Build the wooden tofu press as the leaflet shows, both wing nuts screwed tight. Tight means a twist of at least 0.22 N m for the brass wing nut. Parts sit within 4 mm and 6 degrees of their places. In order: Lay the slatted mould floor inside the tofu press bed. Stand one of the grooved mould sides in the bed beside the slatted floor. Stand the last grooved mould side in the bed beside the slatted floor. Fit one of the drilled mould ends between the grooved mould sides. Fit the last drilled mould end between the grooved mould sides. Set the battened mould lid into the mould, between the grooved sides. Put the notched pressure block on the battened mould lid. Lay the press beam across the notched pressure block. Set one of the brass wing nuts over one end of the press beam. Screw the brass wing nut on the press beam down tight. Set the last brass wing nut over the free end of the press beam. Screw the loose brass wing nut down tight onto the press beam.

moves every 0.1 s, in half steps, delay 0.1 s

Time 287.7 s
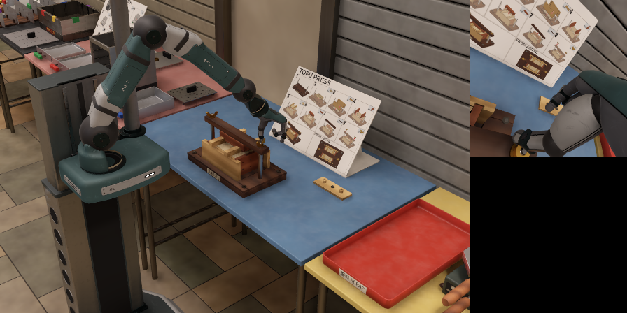C531 R530743686498600500595502531032t533514623i515579626m506544574e440636650

R503498512
R503498512500492497500t472530491
R503498512t471529491
R502498511t474527492
R502498511500494497500t474525492
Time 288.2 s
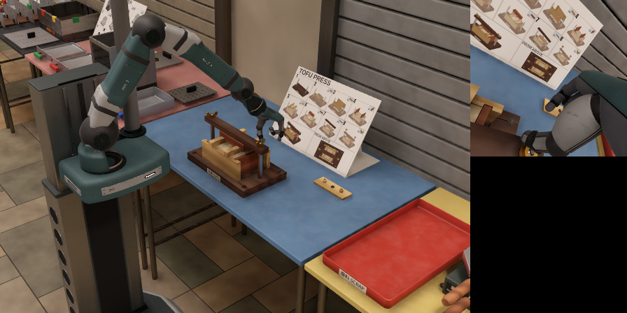C531 R528742689498600500594502533024t521523624i515579626m506544574e438635651

R502498511t478521492
R499498512500494497500t479518493
R499498512500494497500t481515493
R497494508498494499500t483513494
R493486502t485510495
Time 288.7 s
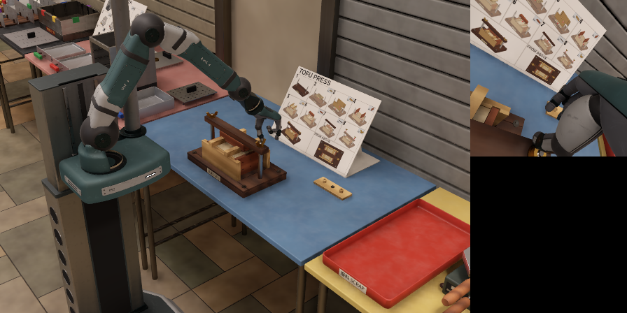C531 R526743691499600500593501536019t511527622i515579626m506544574e437635652

R494474501t487507496
R498462499t487503497
R501454498t488500498
R501454498t496493501
R499468502t510487504
